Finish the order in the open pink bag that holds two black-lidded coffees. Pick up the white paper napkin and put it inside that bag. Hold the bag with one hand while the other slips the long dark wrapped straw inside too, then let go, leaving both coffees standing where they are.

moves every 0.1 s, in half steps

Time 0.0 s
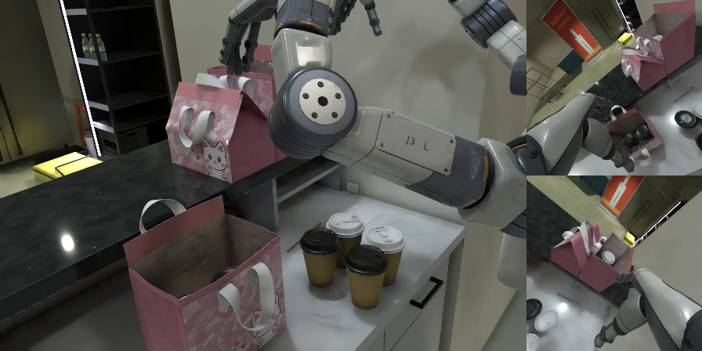C524 R549528502500600501427499569096t515488623i521606624m504606625r487607622l472604602e615527485 L502530423499600500573501431096t515512623i521394624m504394625r487393622l472396602e511533363

Rt500501500i500499500m500499500r500499500l500499500
R499514502500502500500t500512501i500488501m500488500r500488500l500491505
R499536506501506498500t500511501i500487501l500492504e517514515
R497564512501512498500t500514501i500487501m500488500r500489500e531520521
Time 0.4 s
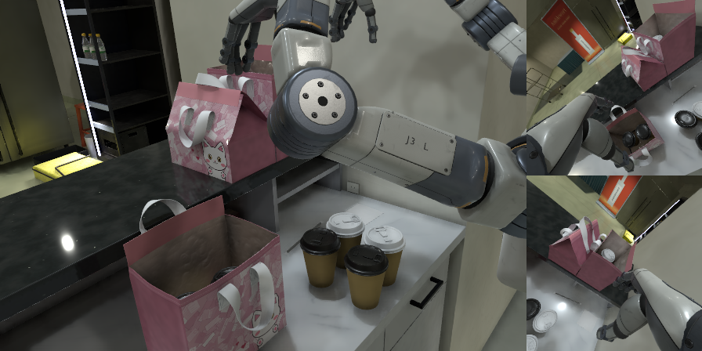C524 R549533503500600501429499571081t515499624i521593625m504596625r487596622l472596607e617529486 L502530423499600500573501431096t515512623i521394624m504394625r487393622l472396602e511533363

R497586517501516498500t500513500i500488500m500488500r500488500l501490504e534530525
R496602519501518498500t500511500i500490500m500488500r500488500
R496602519502518497500i500497500m500498500r500493500l500495501
R496604519502518497500t501522497i500489499m500494499r500496500l500496500
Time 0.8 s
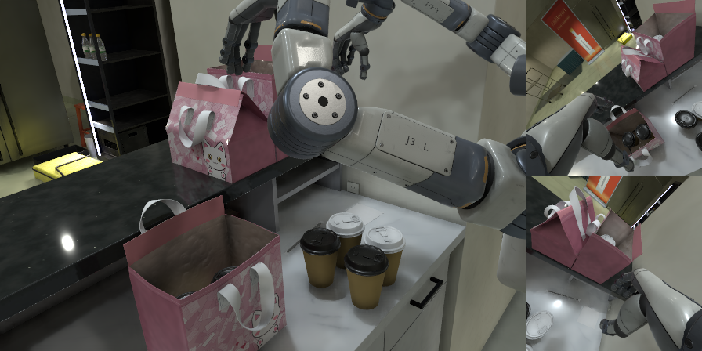C524 R549555507502600503439499579059t515511624i521584626m504586625r488584622l473587610e622537492 L502530423499600500573501431096t515512623i521394624m504394625r487393622l472396602e511533363

R496600519501518498500t500509500i500495500m500497500
R497602517501518498500t501521497i500487499m500490499
R496604519502518497500t499489501i500505500m500500501
R496600519502516497500m500502500
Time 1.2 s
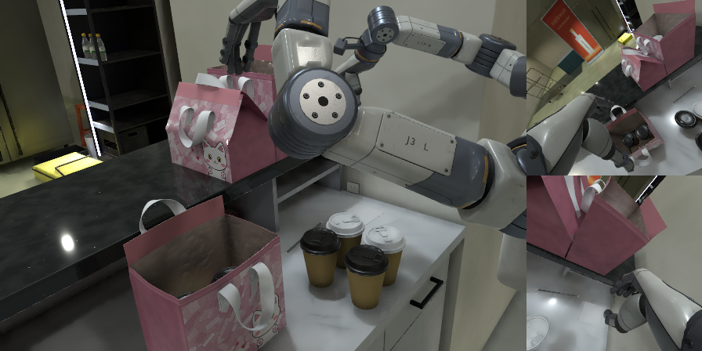C524 R548577510504600503450499587041t515522624i521577625m504580625r488583622l473585609e624546495 L502530423499600500573501431096t515512623i521394624m504394625r487393622l472396602e511533363

R496600519502516497500
R499602521502518497500t500494500m500501500
R501598522503516499500
R502598524503514499500
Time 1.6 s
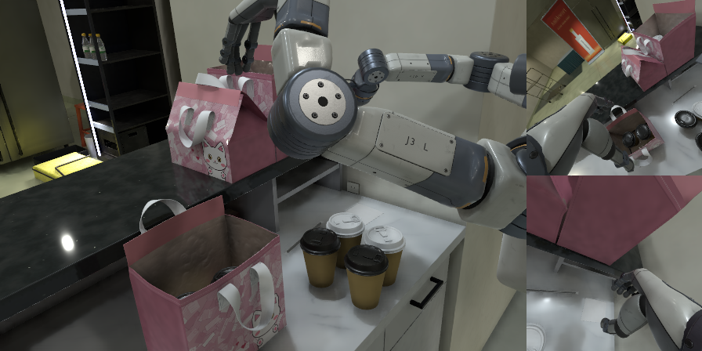C524 R548598515506600504461499592055t515512624i521582625m504582625r488583622l473585609e623555496 L502530423499600500573501431096t515512623i521394624m504394625r487393622l472396602e511533363

R505600526502516497500
R508592528502514497500
R511592532503512499500
R515592537503512499500
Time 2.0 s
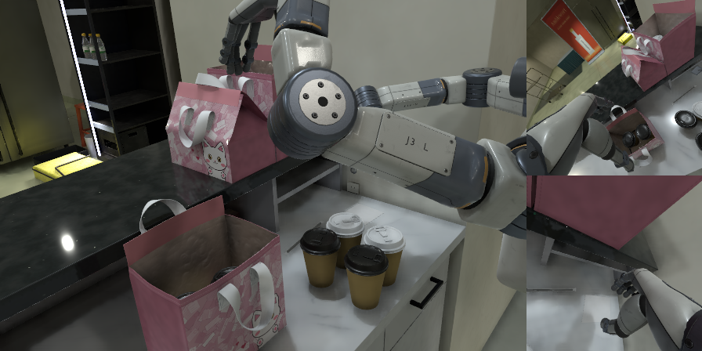C524 R550619521508600504470499595055t515512624i521582625m504582625r488583622l473585609e622564496 L502530423499600500573501431096t515512623i521394624m504394625r487393622l472396602e511533363

R520590540503510499500
R525586543503508499500
R531584549500508500500
R532580552500506500500
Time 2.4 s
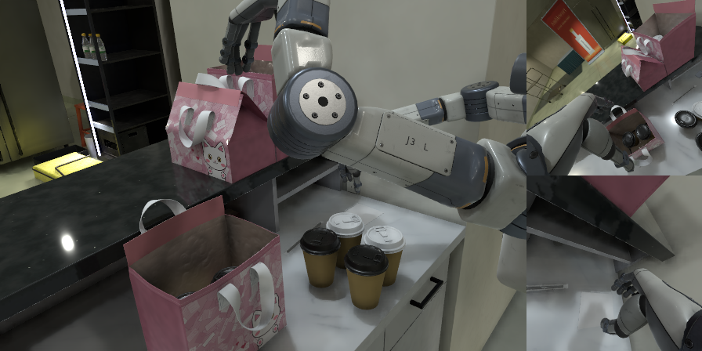C524 R555638531509599503476499597056t515512624i521582625m504582625r488583622l473585609e623572496 L502530423499600500573501431096t515512623i521394624m504394625r487393622l472396602e511533363

R532582555503506499500
R527570544503506499500
R522554534
R512530519502502501500
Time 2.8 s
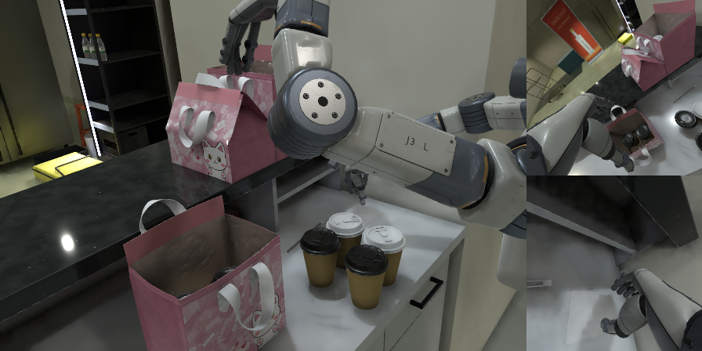C524 R561652539510599504480498598056t515512624i521582625m504582625r488583622l473585609e622579494 L502530423499600500573501431096t515512623i521394624m504394625r487393622l472396602e511533363

R505510508
hold
hold
R502518497
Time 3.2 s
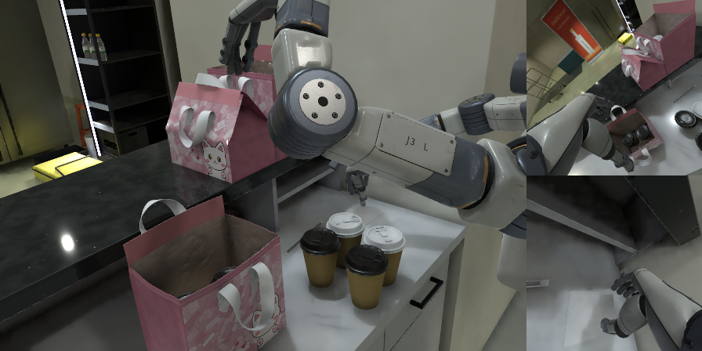C524 R561653540510599504480498598056t515512624i521582625m504582625r488583622l473585609e622579494 L502530423499600500573501431096t515512623i521394624m504394625r487393622l472396602e511533363

R504538493
R503552490
R503552490
R501540494
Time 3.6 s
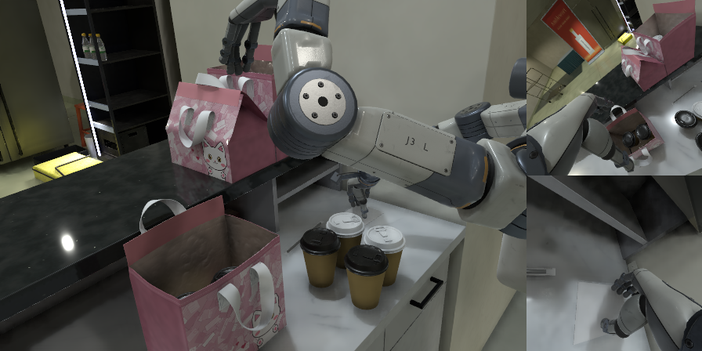C524 R562663538510599504480498598056t515512624i521582625m504582625r488583622l473585609e620584492 L502530423499600500573501431096t515512623i521394624m504394625r487393622l472396602e511533363

R501524498
R500510500
hold
Rt502500501
hold
Rt502506501i500495500m500495500r500495500l500495500
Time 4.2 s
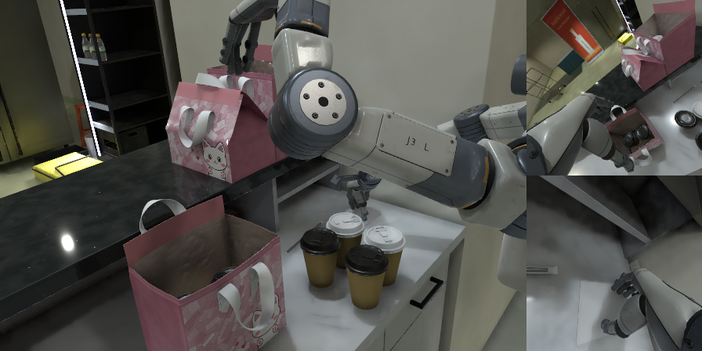C524 R561664538510599504480498598056t513511624i521582625m504582625r488583622l473585609e619585491 L502530423499600500573501431096t515512623i521394624m504394625r487393622l472396602e511533363

Rt502505500
Ri500495500m500495500r500495500l500495500
Ri500495500m500495500r500495500l500496500
Rt502505500i500495500m500495500r500495500l500495500
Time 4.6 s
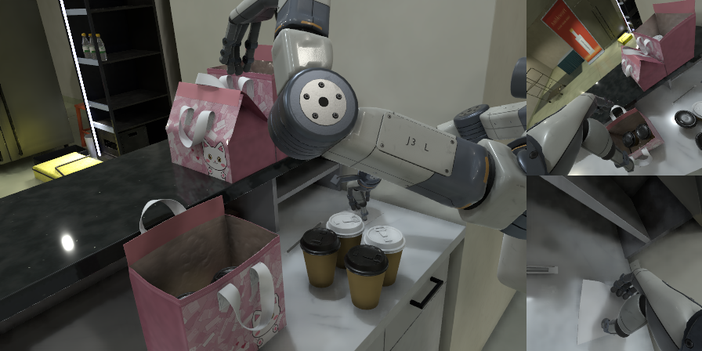C524 R561664538510599504480499598049t513512624i521577625m504576625r488577622l473579609e619585491 L502530423499600500573501431096t515512623i521394624m504394625r487393622l472396602e511533363

Ri500495500m500495500r500495500l500495500
Rt502505500i500495500m500495500r500494500l500495500
Rt502506500i500495500m500495500r500494500l500495500
Ri500495500m500495500r500495500l500495500
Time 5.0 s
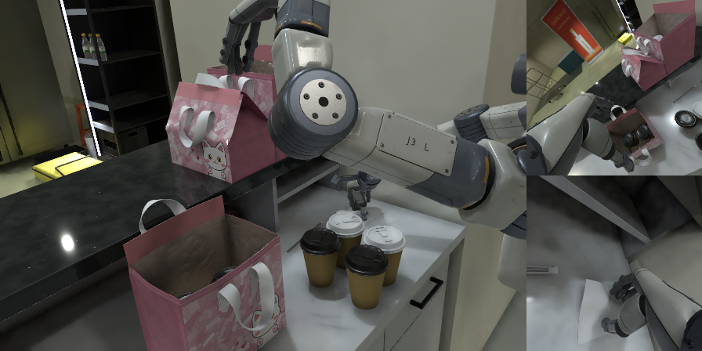C524 R561664538510599504480498598042t513513624i521571625m504570625r488570622l472573609e619585491 L502530423499600500573501431096t515512623i521394624m504394625r487393622l472396602e511533363

Rt502506500i500495500m500495500r500494500l500495500
Rt502507500i500495500m500495500r500494500l500495500
Ri500495500m500495500r500494500l500495500
Rt502507500i500495500m500494500r500494500l500495500
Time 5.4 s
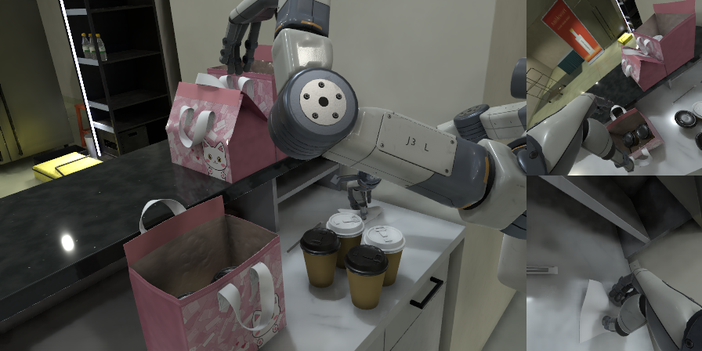C524 R561664538510599504480498598033t513517624i521566625m504564626r488562622l472566609e619585491 L502530423499600500573501431096t515512623i521394624m504394625r487393622l472396602e511533363

Rt502507500i500495500m500494500r500494500l500495500
Rt501507500i500495500m500494500r500494500l500495500
Rt501508500i500495500m500494500r500494500l500495500
Rt501508500i500495500m500494500r500494500l500495500
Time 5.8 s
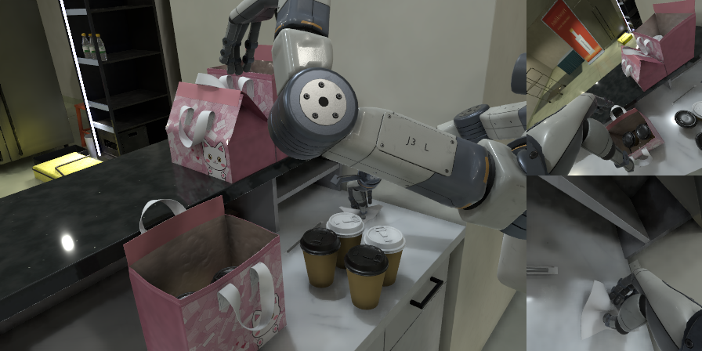C524 R561664538510599504480498598022t513521625i521560625m504557626r488555622l472560609e619585491 L502530423499600500573501431096t515512623i521394624m504394625r487393622l472396602e511533363

Rt502508500i500495500m500494500r500494500l500494500
Rt502508500i500494500m500494500r500494499l500494500
Rt502509500i500494500m500494500l501494500
Rt501509499i500494499m500495499l501494500
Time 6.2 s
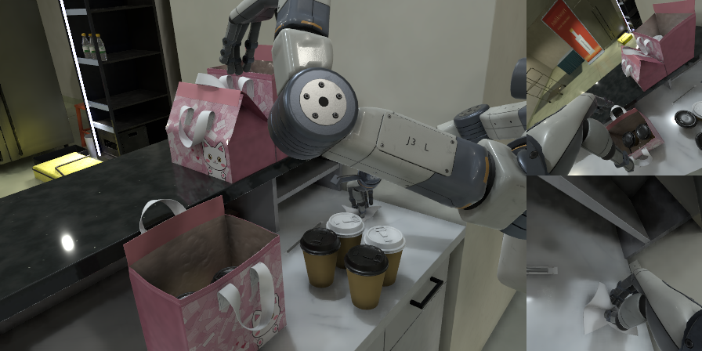C524 R561664538510599504480498598008t514529625i521553626m504550626r487548621l472553609e619585491 L502530423499600500573501431096t515512623i521394624m504394625r487393622l472396602e511533363

Rt501509499i500494499r500499500
Rt501509499i500495499
Rt502504499i501500500
Rt503515496i500494498m500495498
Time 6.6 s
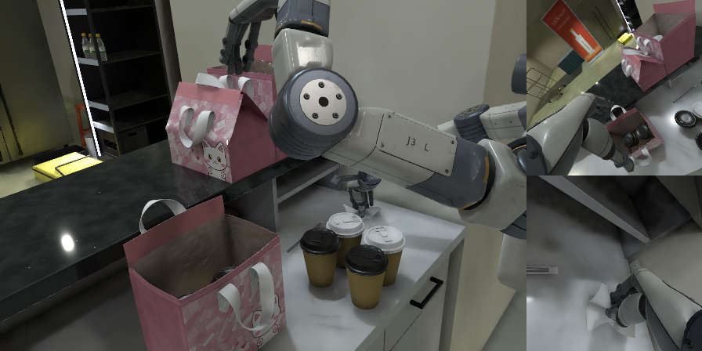C524 R561664538510599504480498598001t513533625i521549625m504548626r487547621l473549609e619585491 L502530423499600500573501431096t515512623i521394624m504394625r487393622l472396602e511533363

Rt504525491i499489495m501492496
Rt505532487i498485493m501491495
hold
hold
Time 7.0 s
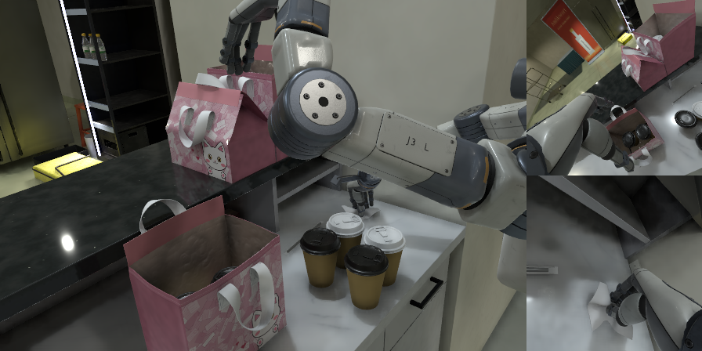C524 R561664538510599504480498598000t514536624i521549625m502548626r487547621l473549609e619585491 L502530423499600500573501431096t515512623i521394624m504394625r487393622l472396602e511533363

hold
hold
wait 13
R503496499
R500484496
